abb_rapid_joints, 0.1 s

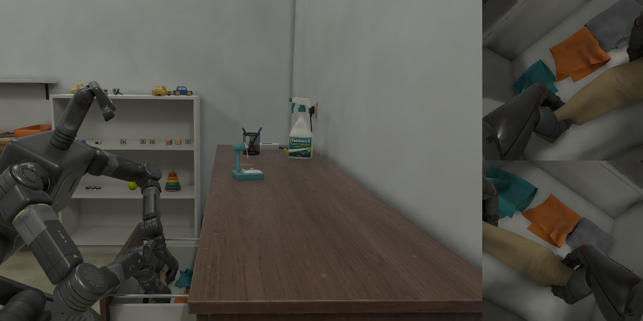R joints 73 29 -88 106 28 -72 86, 456 -22 361, -32 16 -93, 95 3 -32, 23, tips 16 20 124, 21 60 126, 4 56 126, -13 52 122, -28 53 110. L joints 90 47 -109 114 30 -60 95, 454 163 359, -31 -9 -95, -95 -4 31, 6, tips 15 -31 124, 22 -55 127, 4 -49 125, -13 -47 122, -28 -49 109. Torso joints 16. Base. Camera 706 -1235 1108, 3 98 -18, 100 -3 1
T_ROB_R: MoveAbsJ [72.9,28.5,-87.7,106.3,28.0,-71.7,86.3], vmax, fine, tool0;
T_ROB_R: g_MoveTo 22.9;
T_ROB_R: Set_thumb [16.1,20.1,124.4];
T_ROB_R: Set_index [21.4,60.5,126.1];
T_ROB_R: Set_middle [4.2,55.6,126.2];
T_ROB_R: Set_ring [-12.8,52.1,122.3];
T_ROB_R: Set_little [-28.2,53.3,109.6];
T_ROB_L: MoveAbsJ [89.8,47.2,-109.3,114.2,30.0,-59.7,94.7], vmax, fine, tool0;
T_ROB_L: g_MoveTo 5.8;
T_ROB_L: Set_thumb [14.8,-31.3,124.2];
T_ROB_L: Set_index [22.4,-55.3,127.0];
T_ROB_L: Set_middle [3.8,-48.8,124.9];
T_ROB_L: Set_ring [-12.6,-47.1,121.6];
T_ROB_L: Set_little [-28.0,-49.2,109.3];
Set_torso [16.3];
Set_base [0.0,0.0,0.0];

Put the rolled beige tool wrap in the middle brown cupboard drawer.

T_ROB_R: MoveAbsJ [72.6,28.4,-87.8,106.0,27.7,-71.7,86.5], vmax, fine, tool0;
T_ROB_R: g_MoveTo 7.3;
T_ROB_R: Set_thumb [16.7,44.6,118.7];
T_ROB_R: Set_index [20.7,48.4,121.8];
T_ROB_R: Set_middle [4.2,48.7,122.7];
T_ROB_R: Set_ring [-12.1,47.8,120.3];
T_ROB_R: Set_little [-27.3,52.0,109.5];
T_ROB_L: MoveAbsJ [89.4,47.2,-109.4,114.1,29.5,-59.4,94.7], vmax, fine, tool0;
T_ROB_L: g_MoveTo 0.3;
T_ROB_L: Set_thumb [16.8,-52.5,117.6];
T_ROB_L: Set_index [20.2,-39.4,120.6];
T_ROB_L: Set_middle [4.4,-44.1,122.5];
T_ROB_L: Set_ring [-12.5,-47.7,121.3];
T_ROB_L: Set_little [-27.9,-49.2,109.3];
Set_base [0.0,0.2,0.0];
